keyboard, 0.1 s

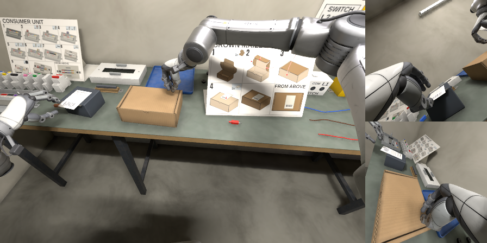R -43 384 549, -4 100 5, -66 -6 75, 4, tips 17 42 132, 25 61 134, 6 63 134, -11 65 131. L -472 400 452, 21 62 76, -16 78 -60, 26, tips 15 -29 135, 25 -72 136, 6 -71 135, -11 -72 131. Base. Camera 508, 0 73 69, 100 0 0

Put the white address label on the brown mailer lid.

R> z7 L> f5 w2
